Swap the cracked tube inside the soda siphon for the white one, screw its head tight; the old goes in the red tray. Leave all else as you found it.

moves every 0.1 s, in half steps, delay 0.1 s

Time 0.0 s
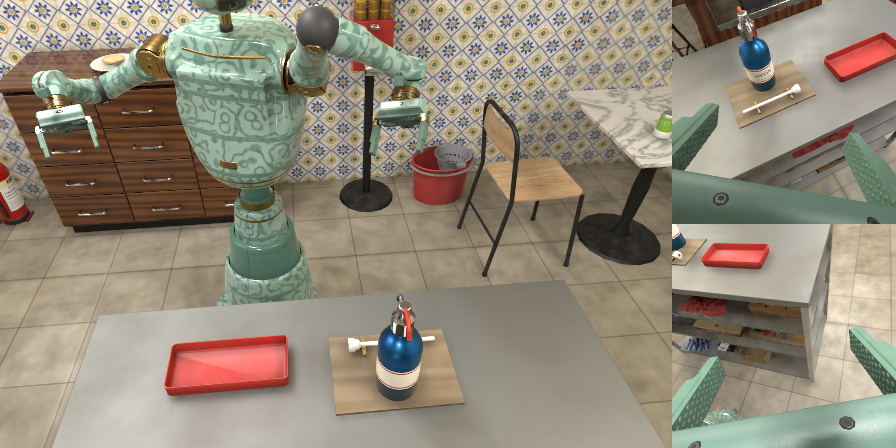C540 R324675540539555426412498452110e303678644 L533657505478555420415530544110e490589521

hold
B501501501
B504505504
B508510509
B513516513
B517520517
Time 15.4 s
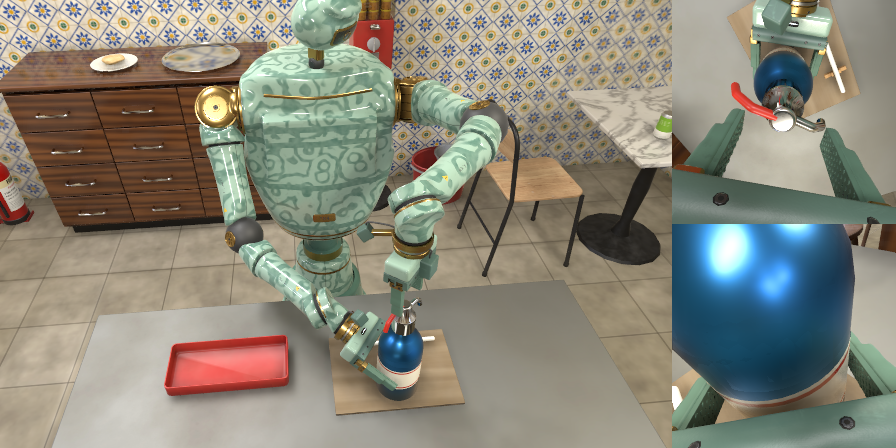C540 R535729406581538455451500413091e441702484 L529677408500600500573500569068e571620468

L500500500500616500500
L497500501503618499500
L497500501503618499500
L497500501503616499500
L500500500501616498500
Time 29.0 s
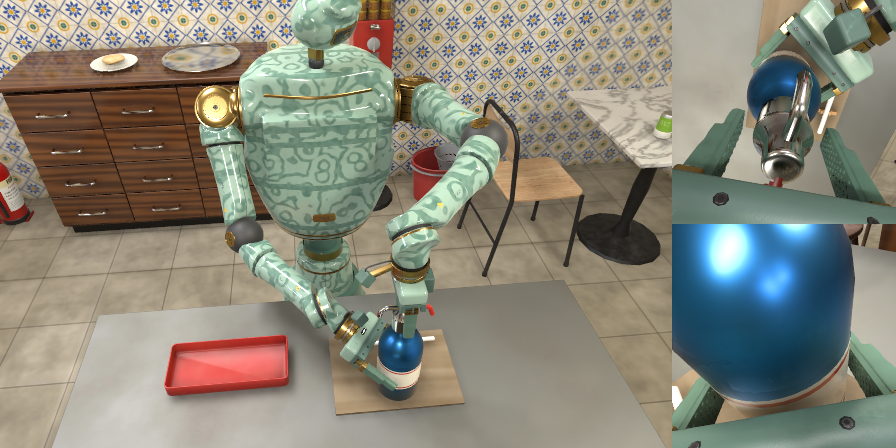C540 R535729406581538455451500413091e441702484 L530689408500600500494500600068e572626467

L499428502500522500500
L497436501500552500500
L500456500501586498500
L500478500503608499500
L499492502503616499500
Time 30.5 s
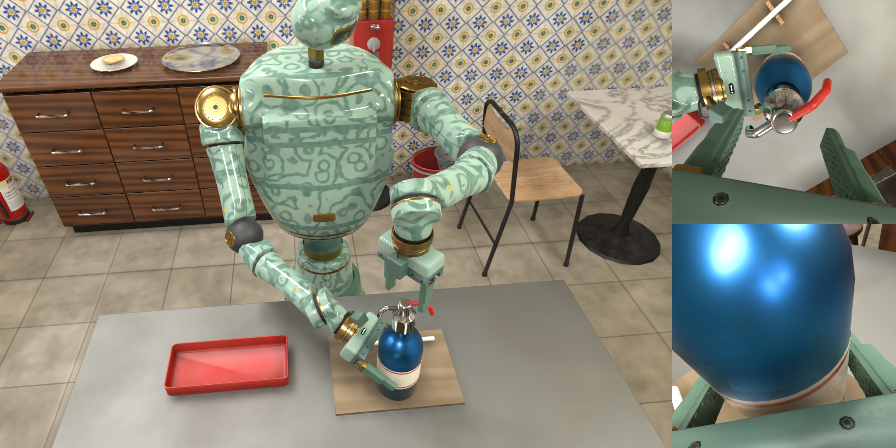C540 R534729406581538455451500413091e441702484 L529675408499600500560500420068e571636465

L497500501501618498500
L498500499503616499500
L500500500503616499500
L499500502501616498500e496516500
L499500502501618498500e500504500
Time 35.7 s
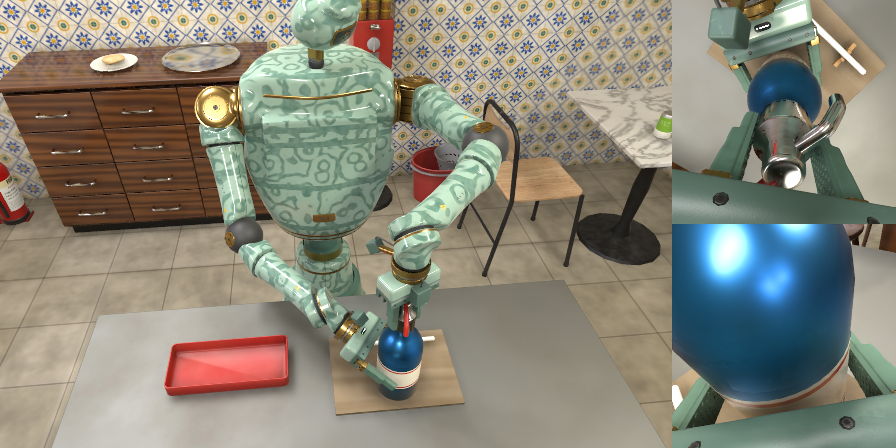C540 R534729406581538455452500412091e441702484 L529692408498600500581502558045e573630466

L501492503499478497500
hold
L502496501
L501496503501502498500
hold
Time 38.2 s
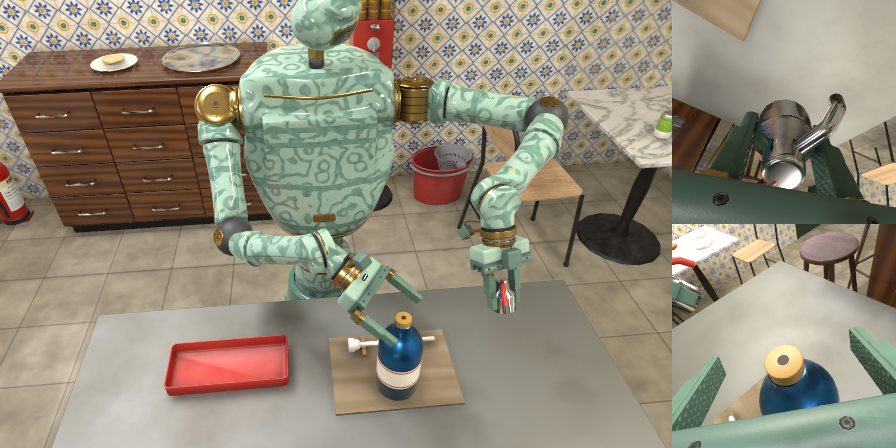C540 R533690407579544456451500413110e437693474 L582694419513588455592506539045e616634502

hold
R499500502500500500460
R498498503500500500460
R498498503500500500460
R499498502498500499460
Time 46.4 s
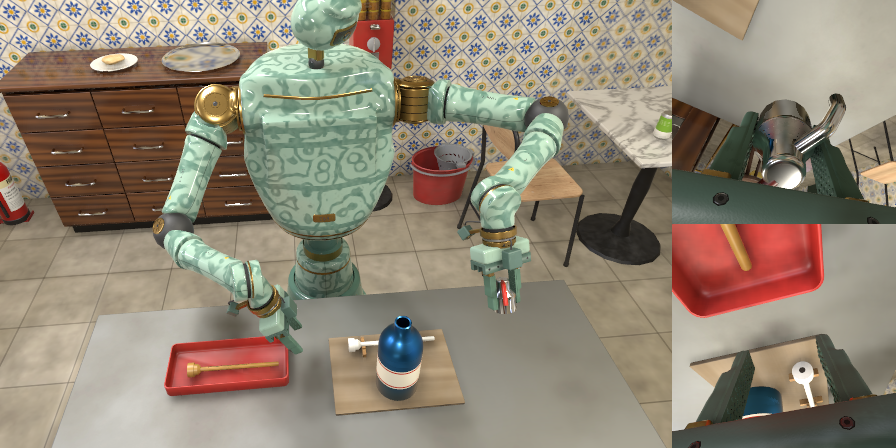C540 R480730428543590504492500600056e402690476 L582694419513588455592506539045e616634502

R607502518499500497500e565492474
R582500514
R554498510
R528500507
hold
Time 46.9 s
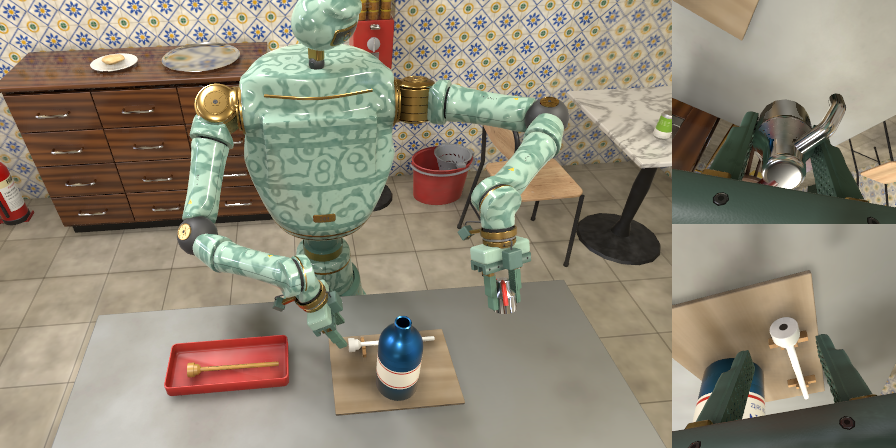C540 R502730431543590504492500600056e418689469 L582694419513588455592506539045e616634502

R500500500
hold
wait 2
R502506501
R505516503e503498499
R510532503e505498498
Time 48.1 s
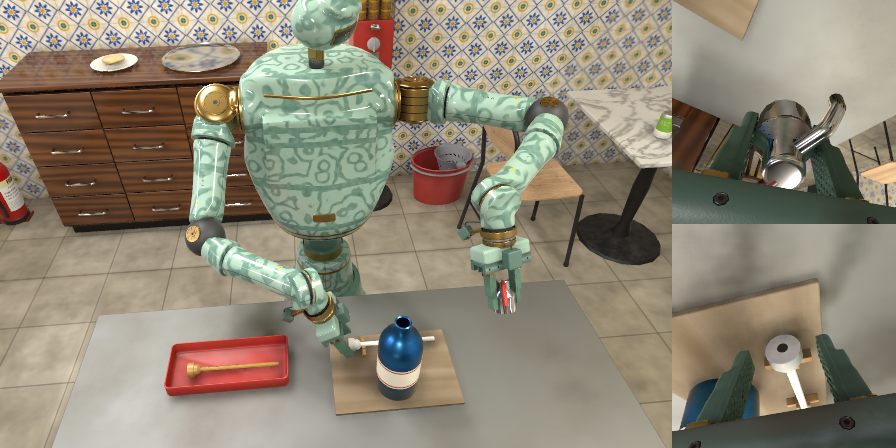C540 R505741432543590504491500600056e422691471 L582694419513588455592506539045e616634502

R500506500
hold
hold
hold
hold
R499500502500500500472
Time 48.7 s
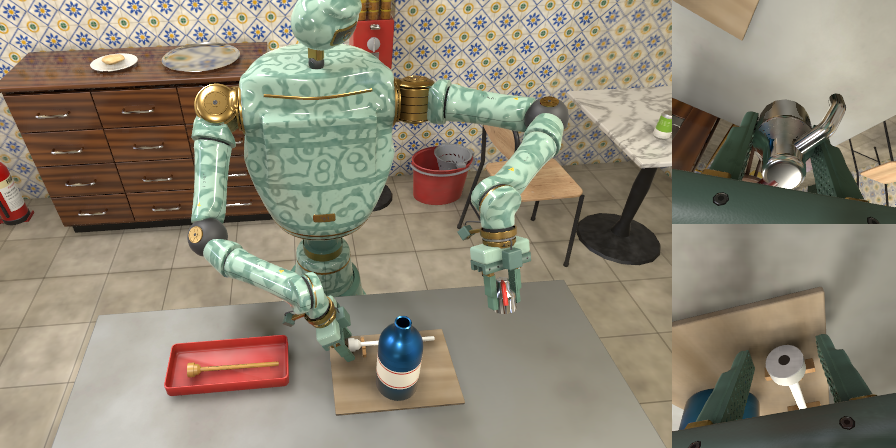C540 R506744432544590504491500600056e422691472 L582694419513588455592506539045e616634502

hold
hold
hold
R499496502
R499490502
R500478500
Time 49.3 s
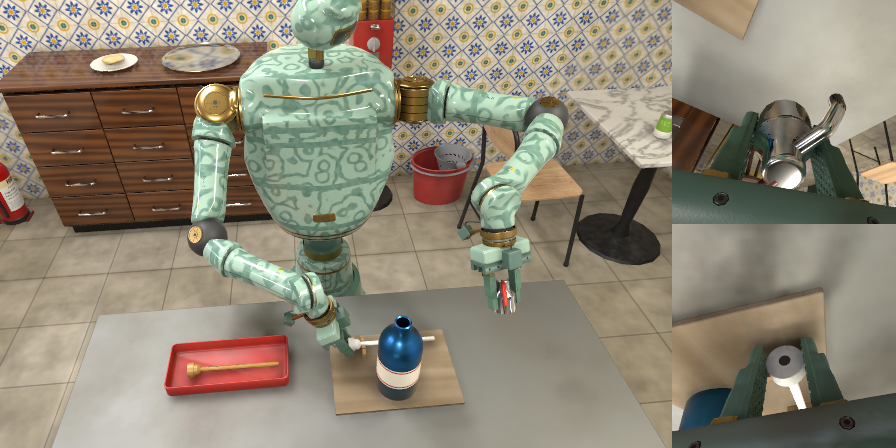C540 R506743432543590504491500600030e422692472 L582694419513588455592506539045e616634502

R501460498496496500500
R504440497490490501500
R506422494482482504500
R508412491474474506500
R510408487464464507500
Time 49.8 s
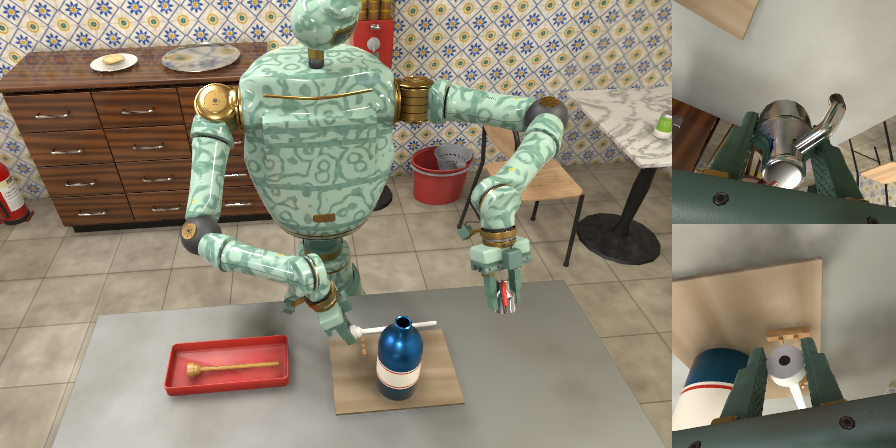C540 R506727430541591498479512597030e420684466 L582694419513588455592506539045e616634502

R513406485458458509500
R514406483456456510500
R516404484454454509500e497420464
R516404484454454509500e495418468
R514404483454454509500e497424473
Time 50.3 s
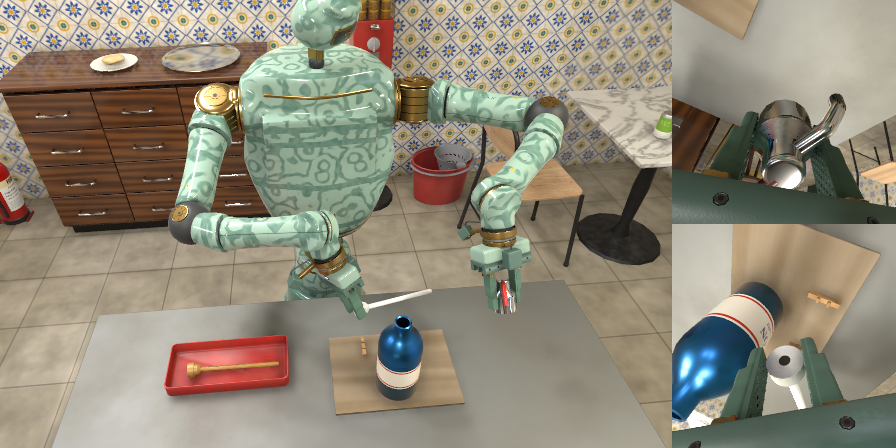C540 R510705426538590479446540574030e420670458 L582694419513588455592506539045e616634502

R516406484454456509500
R516404484454456509500
R518402485454454509500
R517402486454454509500
R517402486454456509500
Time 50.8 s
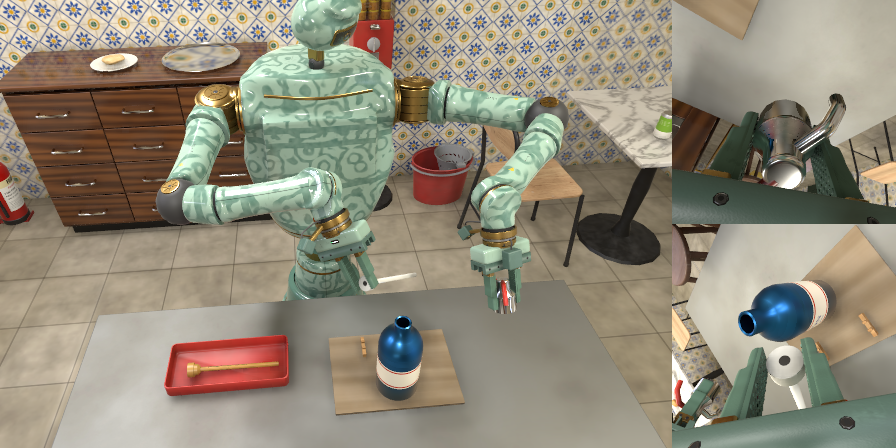C540 R514681422543580460420555525030e419652453 L582694419513588455592506539045e616634502

R517404486454456509500
R519402487454456509500
R519402487454454509500
R519406487454456509500
R521412487455456507500
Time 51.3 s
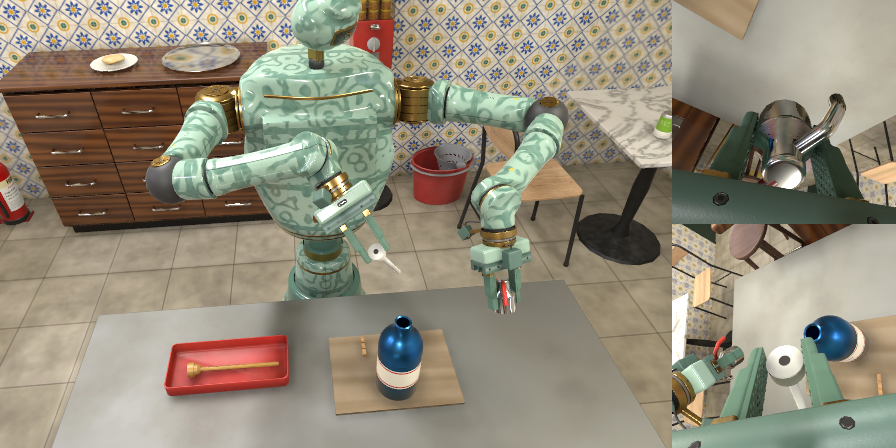C540 R518656418556566449417546469030e417638452 L582694419513588455592506539045e616634502

R526426482457456508500
R531440478457458508500
R537458475457460508500
R539470471459462507500
R536480472464466507500
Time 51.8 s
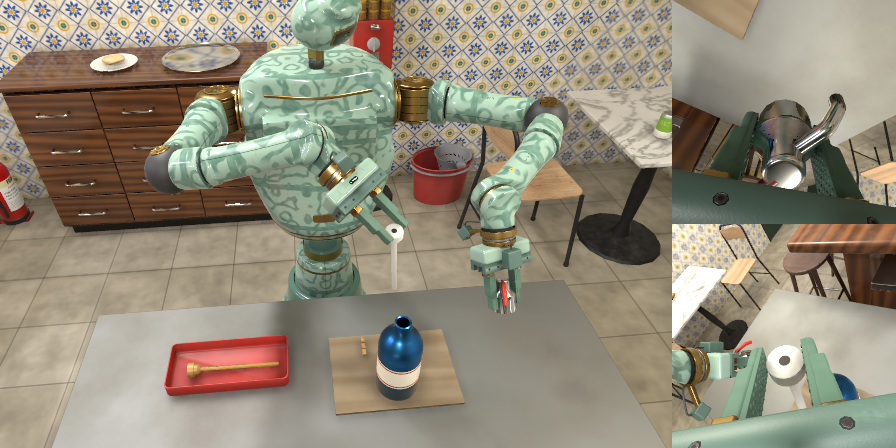C540 R526640412571551451435520427030e418632453 L582694419513588455592506539045e616634502

R532484476469470506500
R523490483477478503500
R515492490486486501500
hold
R500498500498498499500
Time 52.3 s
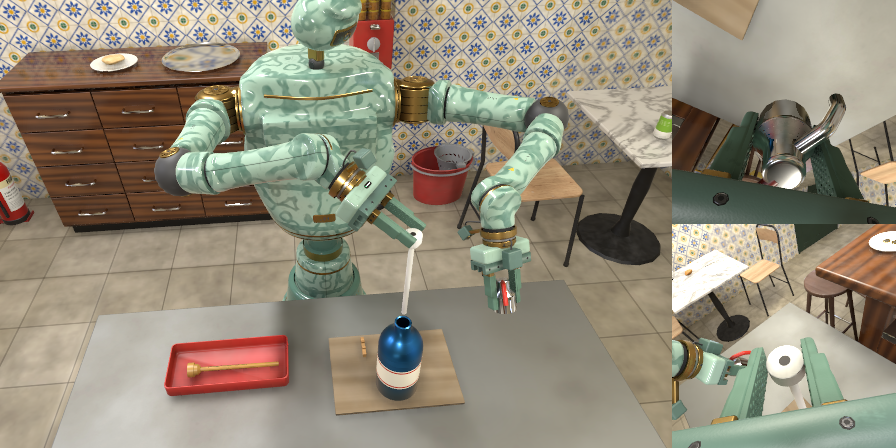C540 R533637407578544456451500413030e423633452 L582694419513588455592506539045e616634502

R499498502
hold
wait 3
R498498503
hold
hold
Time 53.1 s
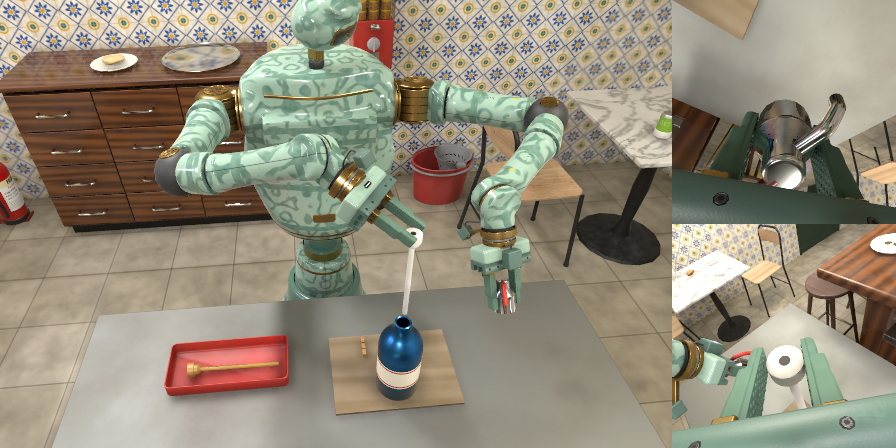C540 R533637407579544456451500413030e423633452 L582694419513588455592506539045e616634502

hold
R499504502
R499512502497500501500
R499526502
R499540502
R499558502
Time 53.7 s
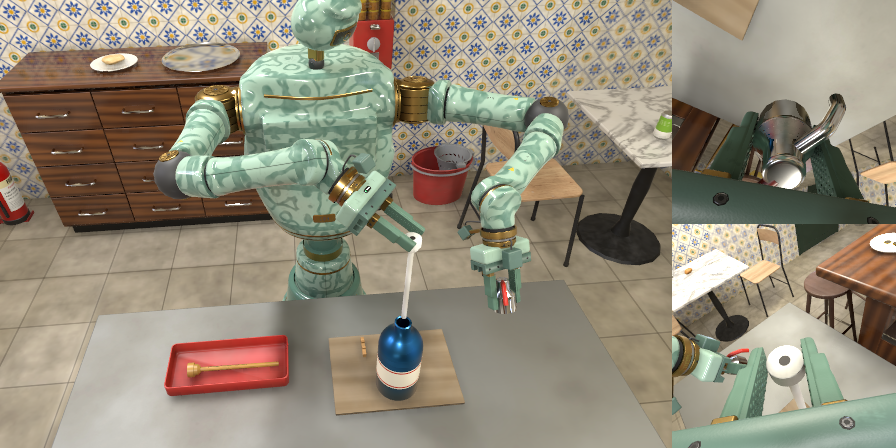C540 R533641408579543456451499413030e422635452 L582694419513588455592506539045e616634502

R500572500
R500592500
R500606500e495562504
R500618500e496566507
R499618502499500502500
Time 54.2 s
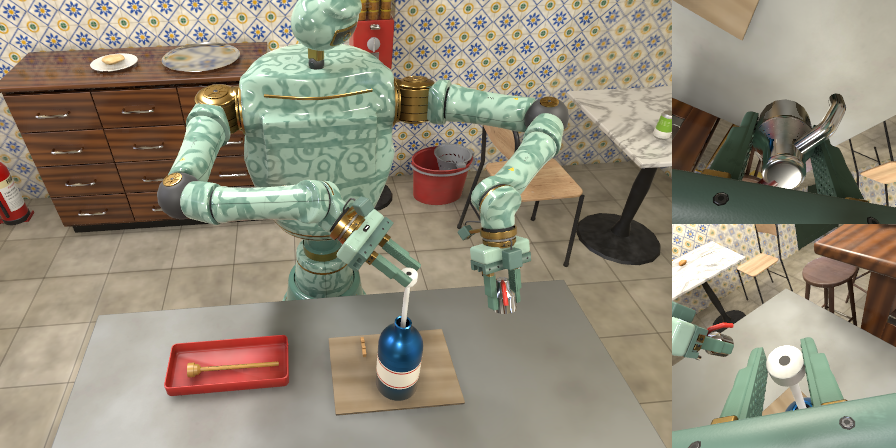C540 R533663407579543456452499413030e421647452 L582694419513588455592506539045e616634502

R499610502
R500592500
R499570502
R499548502
R499528502
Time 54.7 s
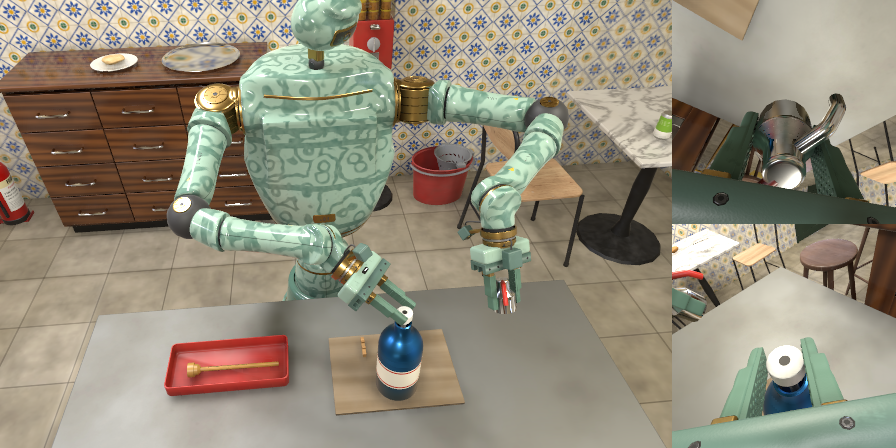C540 R533688407578544456451499413030e421665456 L582694419513588455592506539045e616634502

R501516503
R500506500
R500502500
hold
hold
R500500500500500500540
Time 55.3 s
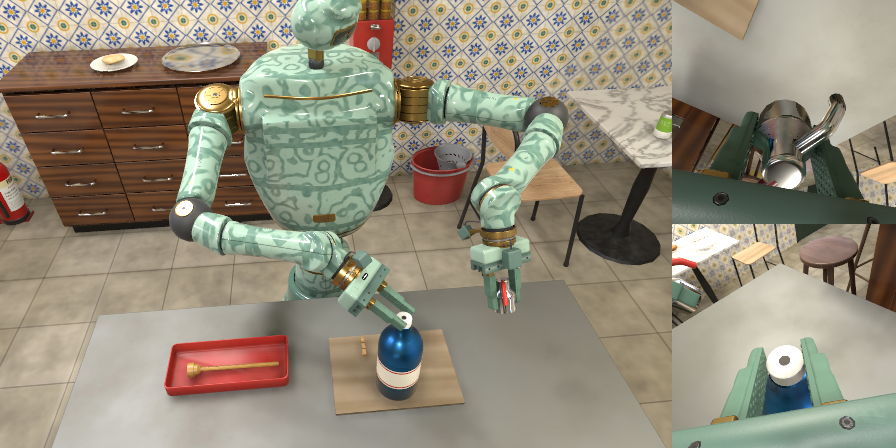C540 R533691408579543456452499413030e421666457 L582694419513588455592506539045e616634502

R500500500500500500540
R500500500500500500540
R499498502500500500540
R499498502500500500540
hold
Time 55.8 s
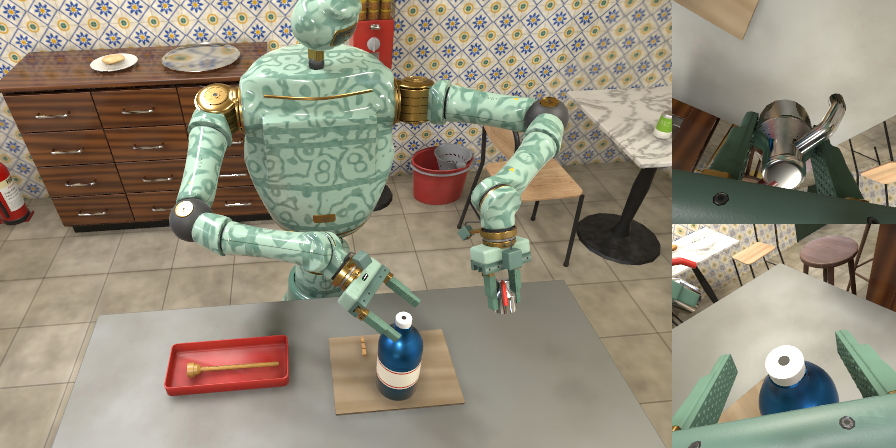C540 R533691407579544456452499413103e421666457 L582694419513588455592506539045e616634502

hold
hold
R499504502 L496498500
R499514502498500499500 L488496498502498501500
R499532502499500497500 L472492496507494504500
R496552503498500495500 L455486491512488507500
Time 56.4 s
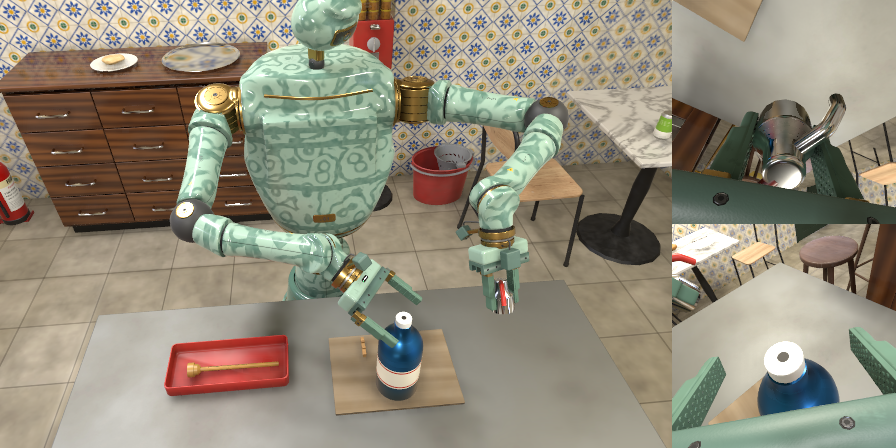C540 R533694408579543456452499413110e421669458 L580694418512590457591507541045e615633500

R495572502497500494500e501550523 L436480487517482510500
R496588500497500494500e507556529 L420476483521478512500
R500594500498500495500e516554529 L411474480523476513500
R503594499e524552532 L408474480523476513500
R505584498499500497500e528544527 L408474480523476513500
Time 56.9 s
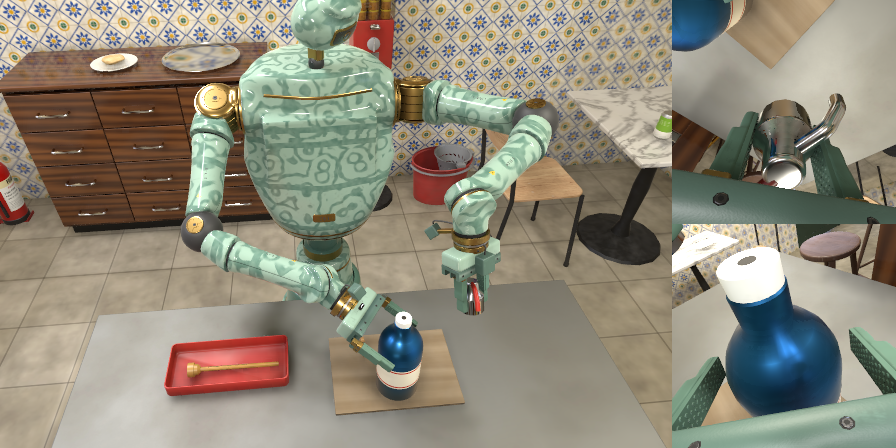C540 R533716407581538455452500412110e425682464 L559688414509597477581506558045e600626483

R506574497 L408472480523476515500
R505556498 L410476481522478514500
R504536497 L412480481519480511500
R501520498 L422490484514484508500
L437496485509490505500
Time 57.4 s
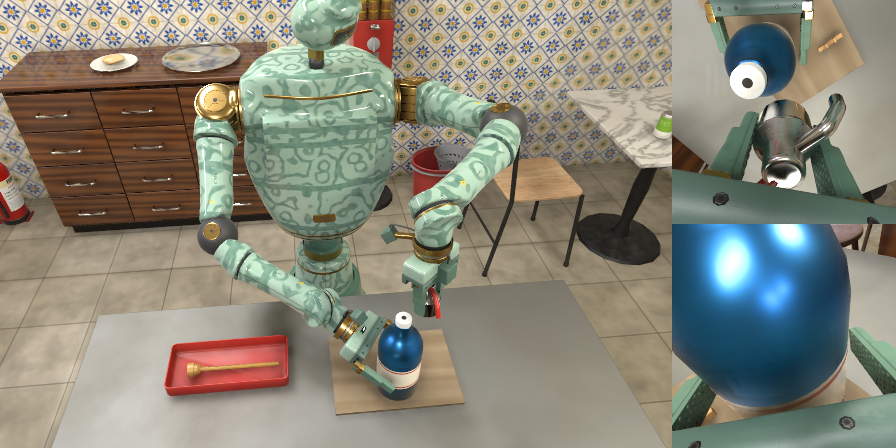C540 R534729406581537455452500412110e431686467 L536683410502600497568501573045e578622470

L455502491504494505500
L473504494
L488504498
L496500500
hold
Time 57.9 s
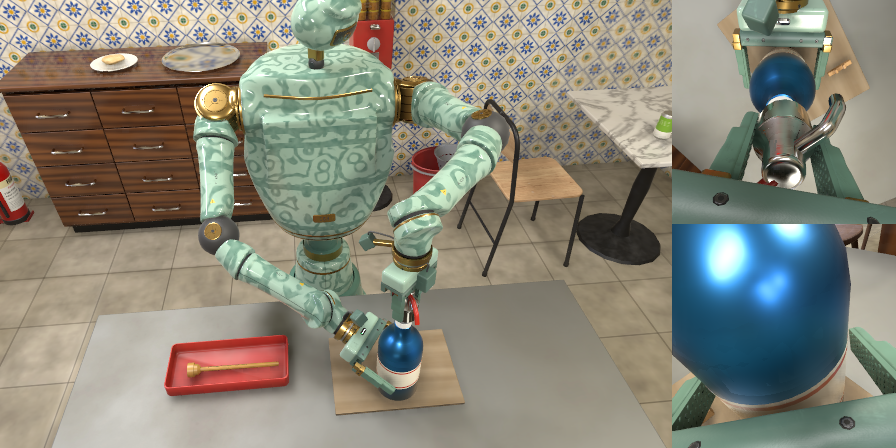C540 R534729406581537455452500413110e431686467 L530684408500600500566501575045e572624467

hold
L498504499
L495512497
L494522499
L497526501
L501526503
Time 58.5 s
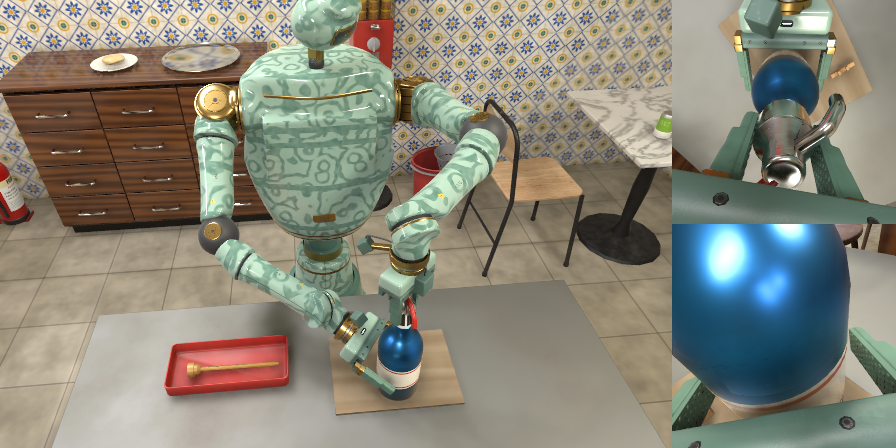C540 R534729406581537455452500413110e431686467 L529687407500600500566501575045e571625467

L502520501500500500500
hold
L499504502
hold
hold
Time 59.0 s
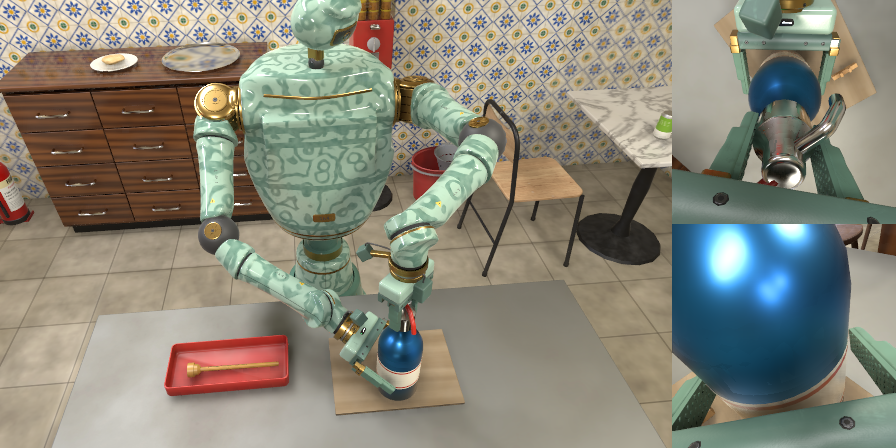C540 R534729406581537455452500413110e431686467 L529691408500600500566500575045e571627466

L500498500
L500494500
L502492501
hold
L501502503
L499510502
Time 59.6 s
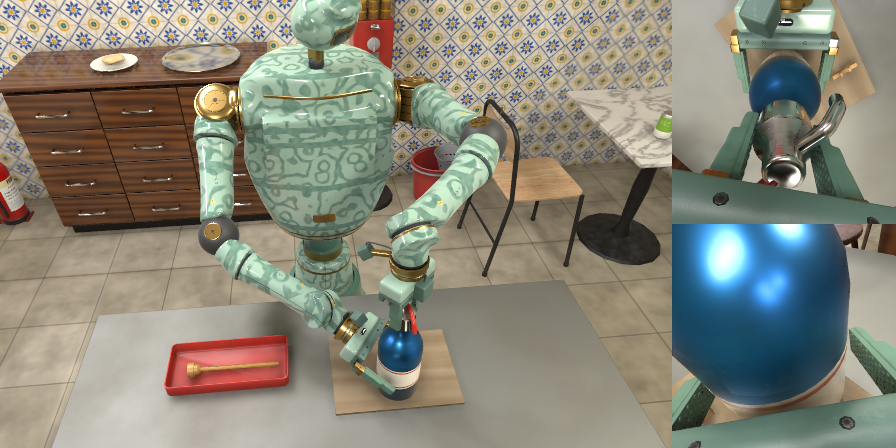C540 R534729406581537455452500413110e431686467 L529690407500600500566500575045e571627466

hold
hold
hold
R499498502500500500460 L500502500
R499500502500500500460 L500506500500504500500
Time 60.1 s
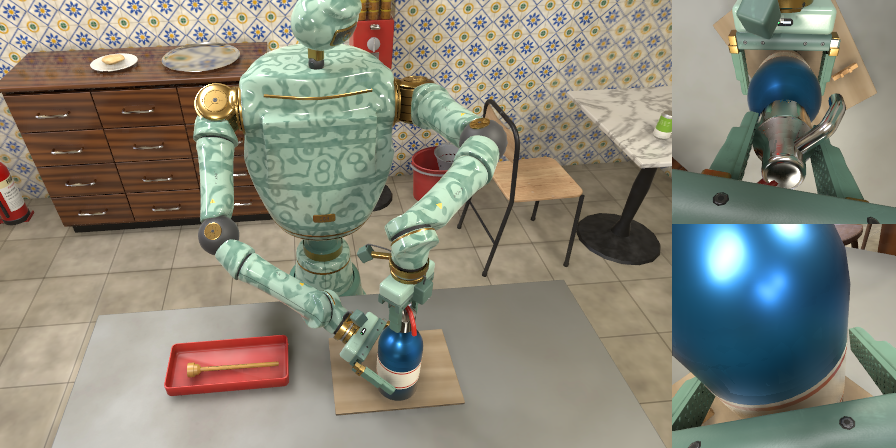C540 R534729406581537455452500413109e431686467 L529691408500600500566500575045e571628466

R499500502500500500460 L499506502500522500500e500500500
R500500500500500500490 L501504503501544498500
R500500500500500500490 L501504503501576498500
R500500500500500500490 L501504503501602498500
L501504503502614497500
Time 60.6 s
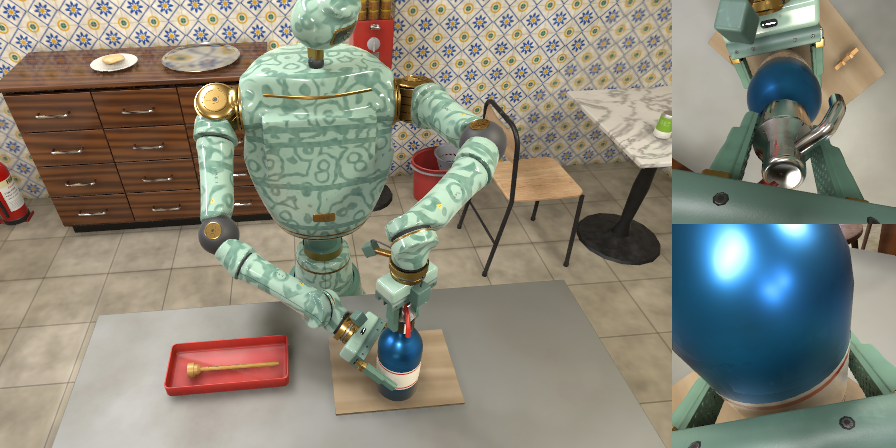C540 R534729406581537455452500413091e431686467 L529692407499600499590501543045e572630466

L501504503502618497500
L501504503502618497500
L503504504502618497500
L503504504502616497500
L502504501502618497500
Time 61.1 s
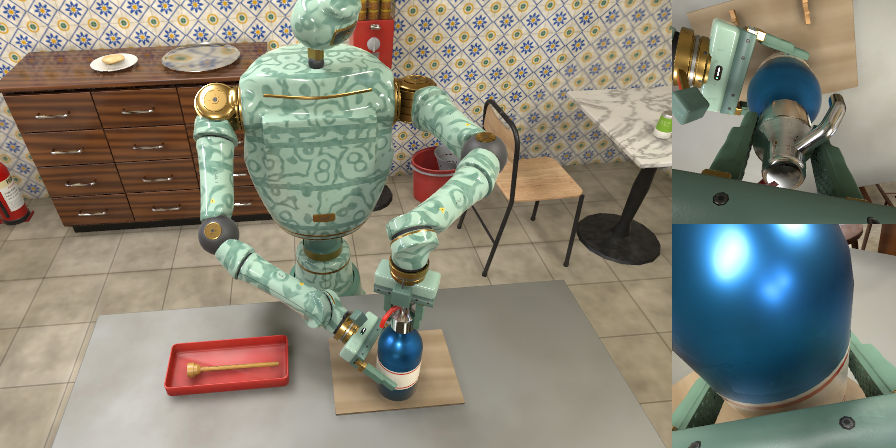C540 R534729406581537455452500413091e431686467 L529692408498600499589501454045e573636466

L502504501503618495500
L501504503503618495500
L503504504500616496500
L503504504501616498500
L502504501502618497500
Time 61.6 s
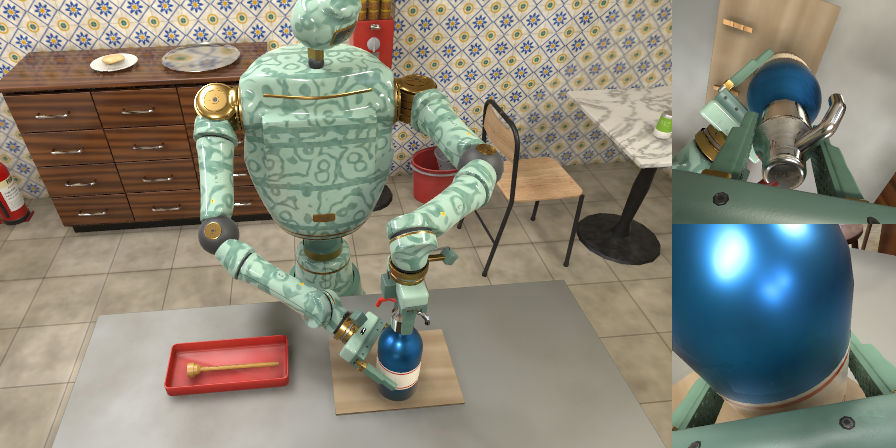C540 R534729406581537455452500413091e431686467 L529692408499600500495500400045e572644466

L502504501502618497500
L502504501502618497500
L501504503501616498500
L501504503502618497500
L501504503502618497500
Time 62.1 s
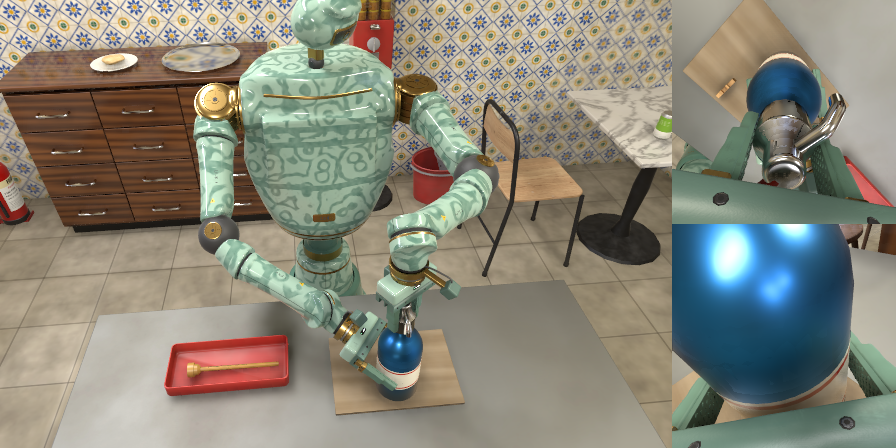C540 R534729406581537455452500413091e431686467 L529692408499600500417499445045e571649466

L502504501502618497500
L502504501501616498500
L502504501502616497500
L501504503500614496500
L501504503499594497500
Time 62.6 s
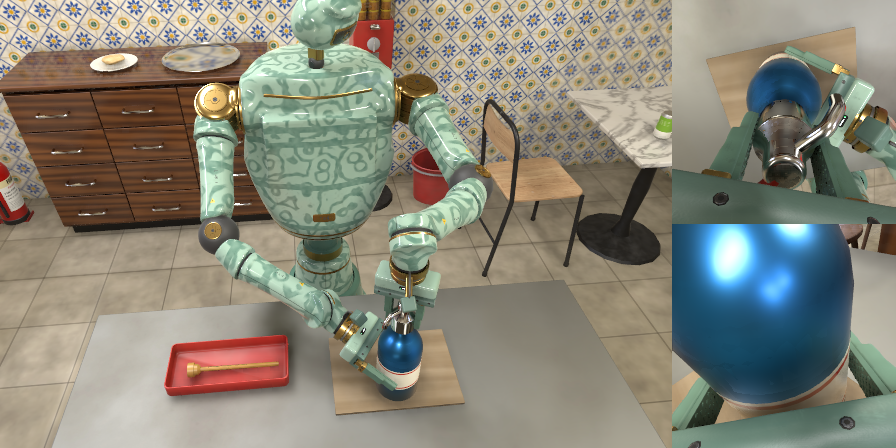C540 R534729406581537455451500413091e431686467 L529693408499600500415499553045e568655466

L502504501501566498500
L502504501501536498500
hold
L499502502499504497500
hold
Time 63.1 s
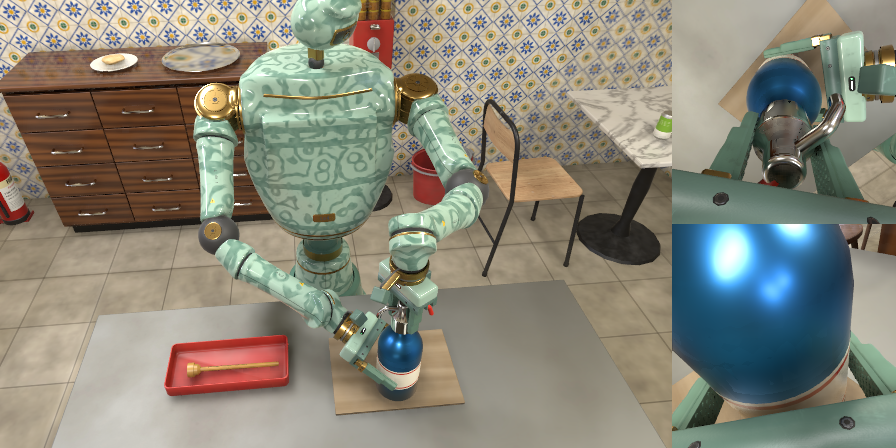C540 R534729406581537455451500413091e431686467 L529693408499600500443499582045e568657466

L500504500499500497523
hold
hold
L499498502
L499494502
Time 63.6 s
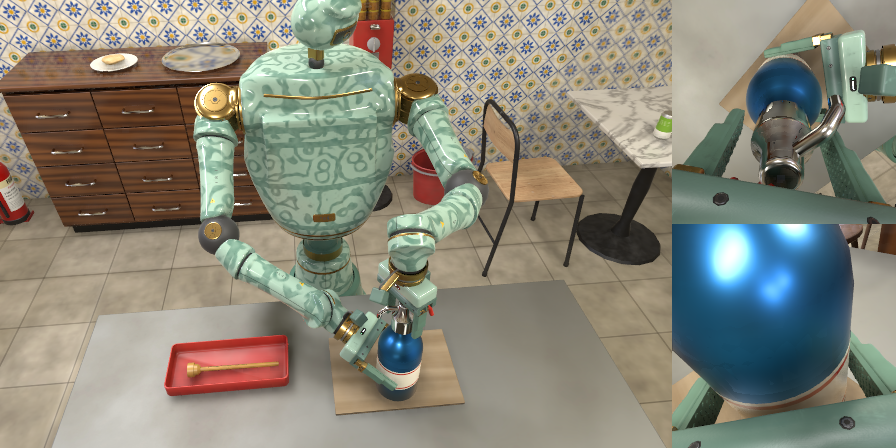C540 R534729406581537455451500413091e431686467 L529693408500600500443500582068e568657466

L502474501
L502450501500498500500
L500432500500484500500
L500428500500466500500
L500444500500432500500
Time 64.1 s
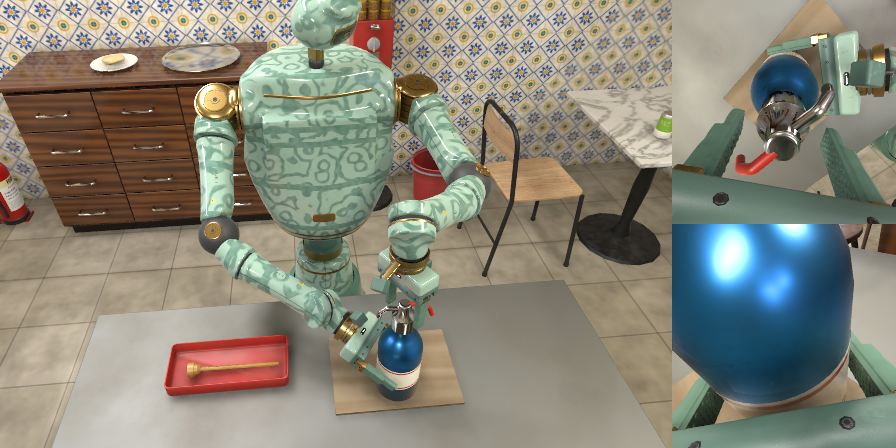C540 R534729406581537455451500413091e431686467 L529683408500600499437500578068e568648465

L502468501500402500500
L502486501499386502500
L500496500497382501500
L500498500497384501500
L499498502499384502500
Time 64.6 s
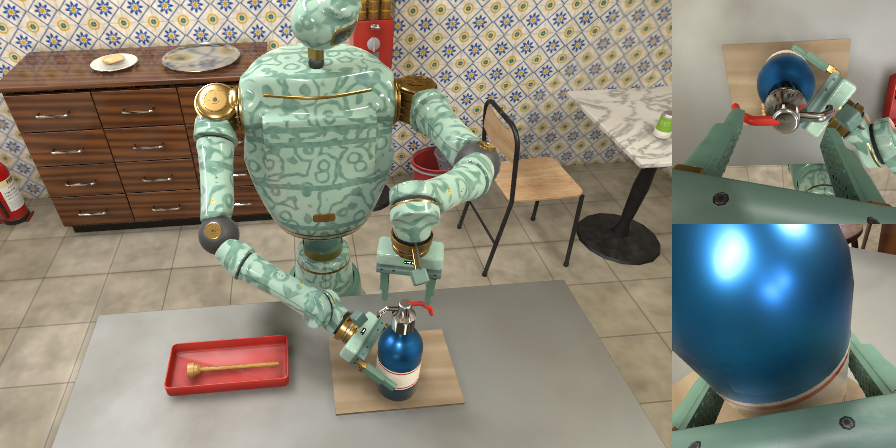C540 R534729406581537455451500413091e431686467 L529676408501600500400501498068e571637465

L502498501499384502500
L502500501498382499500
L500500500498382499500
L499500502497384501500
L499498502499384502500
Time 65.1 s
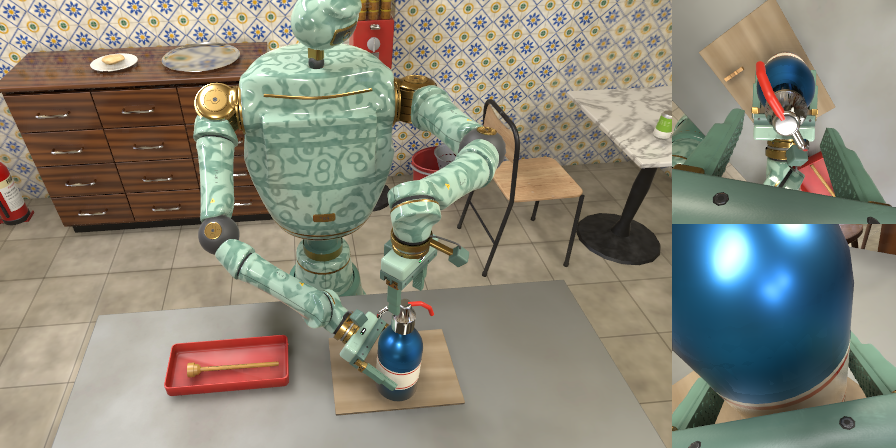C540 R534729406581537455451500413091e431686467 L529676408501600500452500412068e572630466

L502498501499384502500
L500498500497384501500
L500500500497382501500
L500500500499382502500e494466506
L500500500499384502500
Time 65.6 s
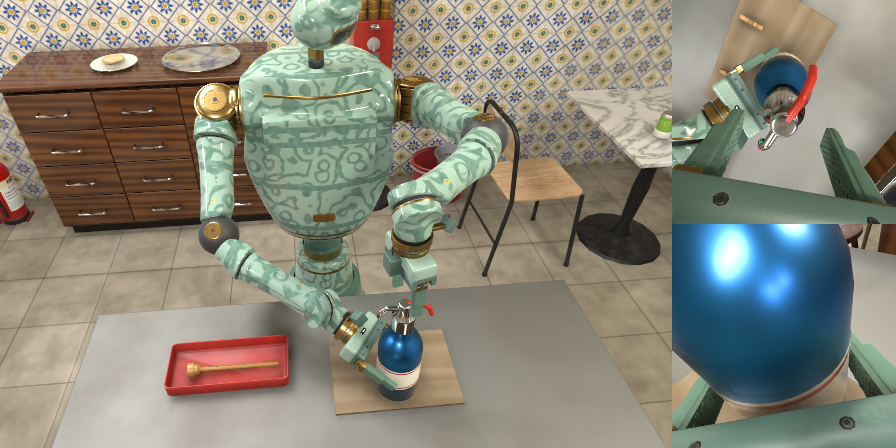C540 R534729406581537455451500413091e431686467 L529676408500600500543500410068e572625467

L500498500500384500500
L501498503500384500500
L502498501497384501500
L500498500497384501500
L499498502497382501500e495486502
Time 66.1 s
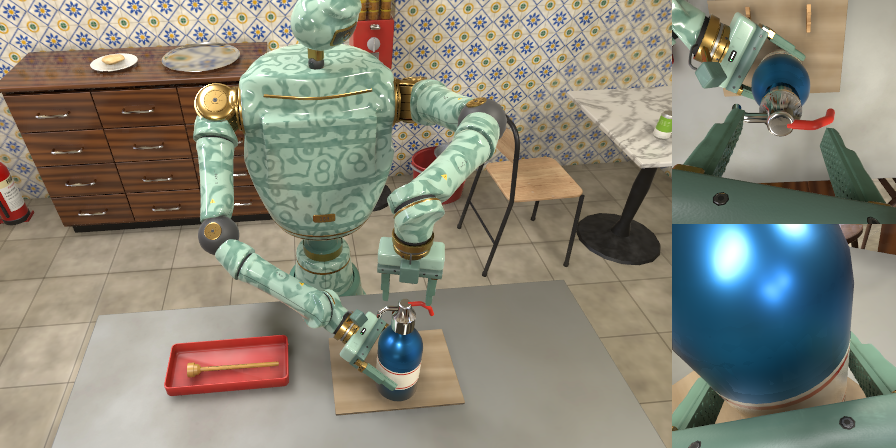C540 R534729406581537455451500413091e431686467 L529676408500600500600500502068e569616468

L499498502499382502500e498496499
L502500501499384502500e501502498
L502502501500384500500e499506497
L500508500498382499500
L499520502497388501500
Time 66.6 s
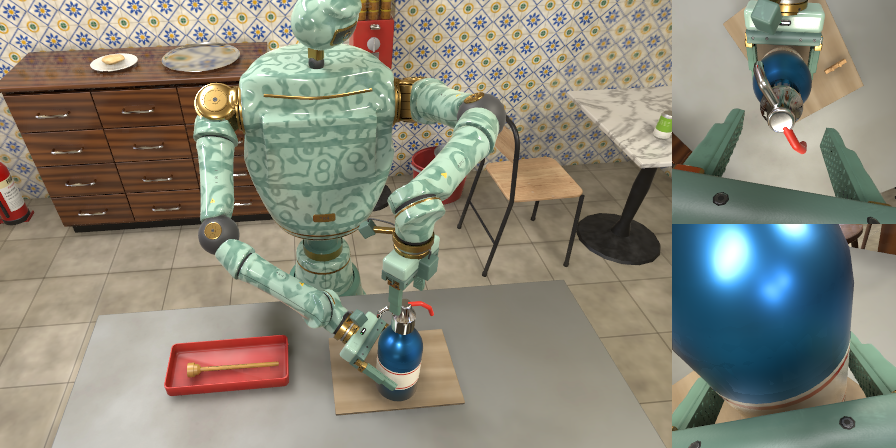C540 R534729406581537455451500413091e431686467 L529677408500600500548500588068e568615468

L499544502497414501500
L502564501500446500500
L500568500500474500500
L499554502
L499530502
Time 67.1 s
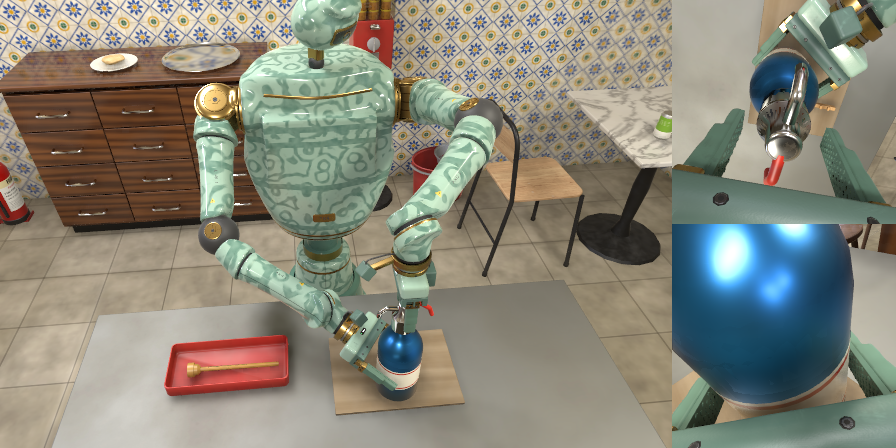C540 R534729406581537455451500413091e431686467 L529690408500600500493500600068e568619467

hold
hold
hold
L500498500500500500460
L500498500500500500460
L499500502500500500460
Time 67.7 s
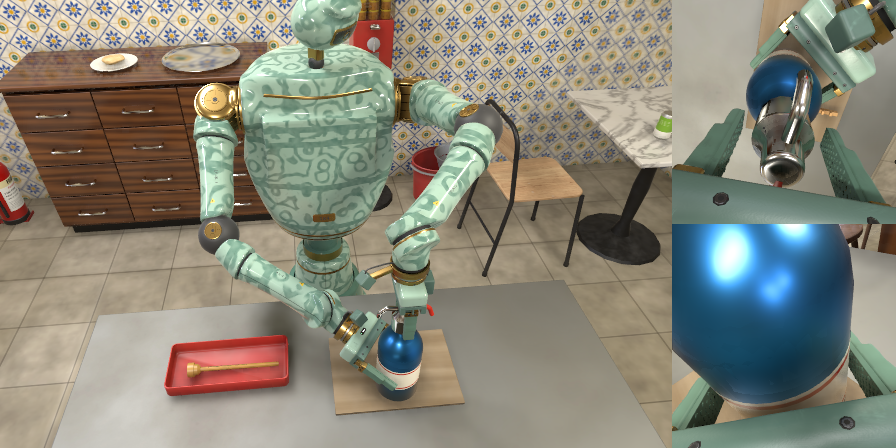C540 R534729406581537455451500413091e431686467 L529692408500600500493500600060e568620467

L499500502500500500490
L499500502500512500490
L499500502500530500490
L499500502500558500500
L499500502502588501500
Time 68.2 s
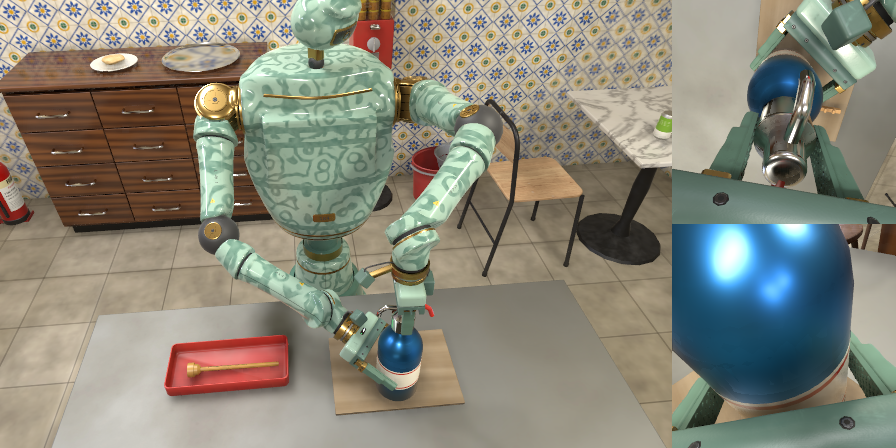C540 R534729406581537455452500413091e431686467 L529692408500600500503500600045e568621467

L499502502503608499500
L498502503503616499500
L500502504503618499500
R500500500 L500502504505618498500
L502502505505616498500
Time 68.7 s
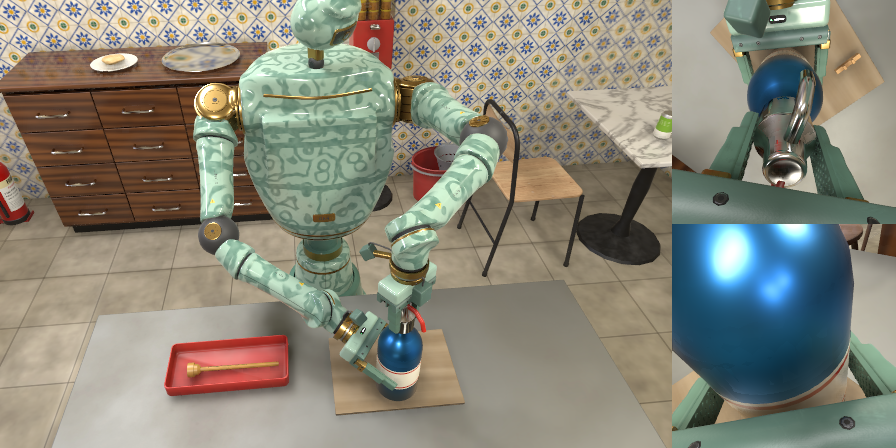C540 R534729407581537455452500412091e431687468 L529692407499600498581502559045e572627466

L502502505505616496500
L502502505505616496500
L503502504505616496500
L503502504505616496500
L504502505502616497500
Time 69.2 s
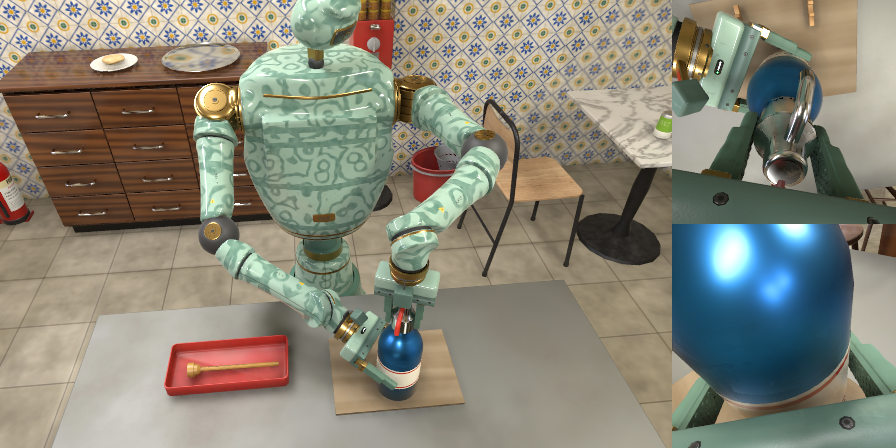C540 R535729407581537455452499412091e431686467 L529692407499600499587501451045e573636466

L504502505502618497500e497518496
L505502503502618497500
L503502502502602497500
L503502502502576497500
L503502502502546497500
